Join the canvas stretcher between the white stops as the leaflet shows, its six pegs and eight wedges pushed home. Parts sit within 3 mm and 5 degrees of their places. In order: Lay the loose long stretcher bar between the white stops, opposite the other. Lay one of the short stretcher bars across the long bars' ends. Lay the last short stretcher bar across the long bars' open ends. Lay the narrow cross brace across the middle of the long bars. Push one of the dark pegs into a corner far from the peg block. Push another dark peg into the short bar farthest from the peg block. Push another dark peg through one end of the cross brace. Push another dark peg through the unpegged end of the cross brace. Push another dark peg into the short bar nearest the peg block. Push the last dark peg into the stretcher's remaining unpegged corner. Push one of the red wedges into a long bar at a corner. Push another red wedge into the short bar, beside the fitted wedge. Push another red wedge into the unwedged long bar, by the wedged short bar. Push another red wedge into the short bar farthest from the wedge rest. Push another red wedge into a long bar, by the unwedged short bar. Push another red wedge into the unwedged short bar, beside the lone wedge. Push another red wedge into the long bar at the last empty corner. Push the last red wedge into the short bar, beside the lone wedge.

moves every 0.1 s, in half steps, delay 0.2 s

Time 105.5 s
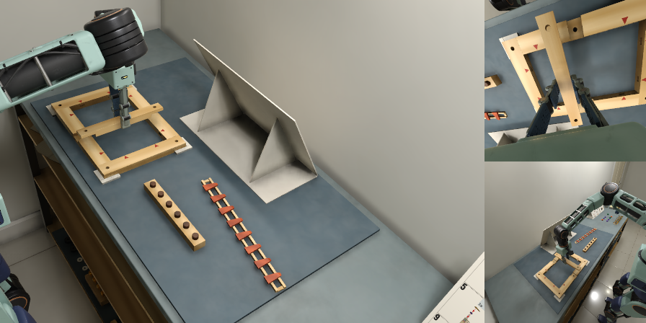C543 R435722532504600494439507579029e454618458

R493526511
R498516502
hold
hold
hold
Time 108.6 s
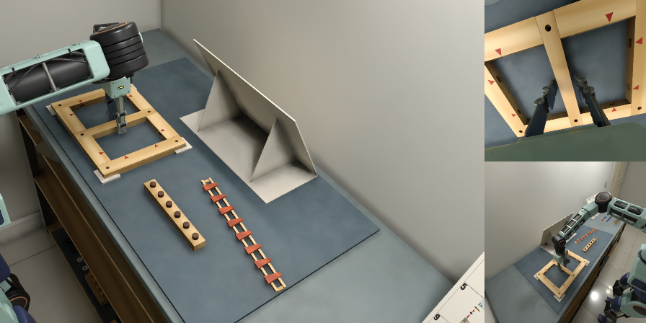C543 R430734540500600501439499579042e454627463

R505448491
R512444481
R525460455
R539482427
R549494412
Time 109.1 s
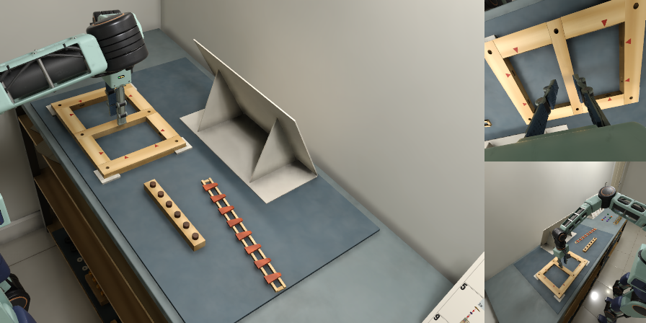C543 R432723537500600501439499579038e455621459

R554498406e522486405
R554500402e518490402
R554502400e510488402
R554502402e502486405
R554500404e496488408
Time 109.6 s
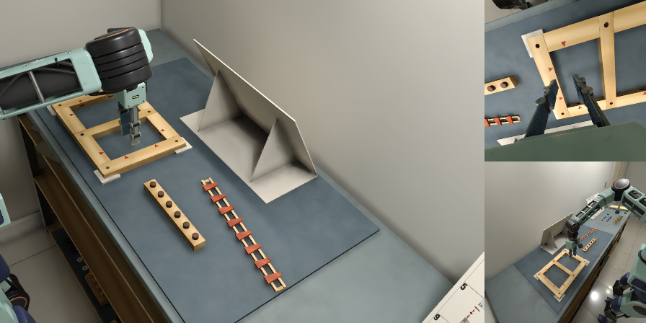C543 R448722509500600501439499579038e460614429

R552500406
R549500410
R544502423
R534506438
R522512461
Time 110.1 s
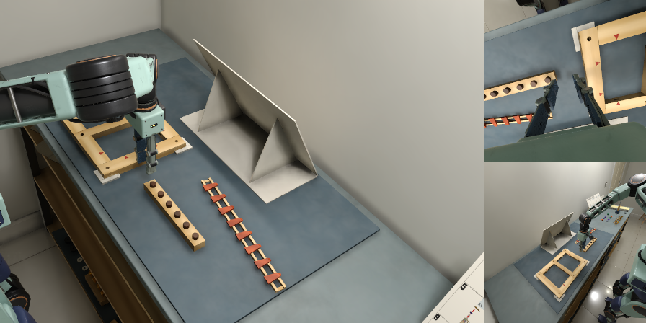C543 R461722486500600501439499579038e458611409

R512516479
R505512491
hold
hold
hold
